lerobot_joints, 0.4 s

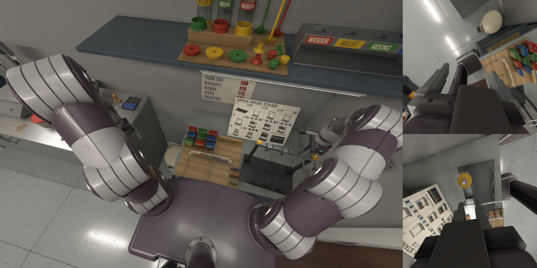R joints 31 38 24 79 0 39 64, 447 -422 299, 0 0 -100, -100 9 0, 26. L joints 50 2 31 113 0 33 -1, 254 421 392, 0 1 -100, 76 -65 0, 94. Torso joints 974. Base. Camera 10 16 985, 52 13 -85, 24 -97 0
{"right_j1.pos": 31.2, "right_j2.pos": 38.5, "right_j3.pos": 24.2, "right_j4.pos": 78.8, "right_j5.pos": 0.1, "right_j6.pos": 38.8, "right_j7.pos": 63.8, "right_grip.pos": 28, "left_j1.pos": 50.3, "left_j2.pos": 1.8, "left_j3.pos": 30.9, "left_j4.pos": 113.4, "left_j5.pos": -0.2, "left_j6.pos": 33.5, "left_j7.pos": -0.7, "left_grip.pos": 100, "t1.pos": 973.8, "forward.pos": 0.0, "left.pos": 0.0, "turn_left.pos": 0.0}

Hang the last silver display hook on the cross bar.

{"right_j1.pos": 31.2, "right_j2.pos": 39.8, "right_j3.pos": 24.6, "right_j4.pos": 78.1, "right_j5.pos": 0.2, "right_j6.pos": 37.6, "right_j7.pos": 63.8, "right_grip.pos": 0, "left_j1.pos": 50.3, "left_j2.pos": 1.9, "left_j3.pos": 30.8, "left_j4.pos": 113.3, "left_j5.pos": -0.2, "left_j6.pos": 33.5, "left_j7.pos": -0.6, "left_grip.pos": 100, "t1.pos": 973.8, "forward.pos": 0.0, "left.pos": 0.0, "turn_left.pos": 0.0}
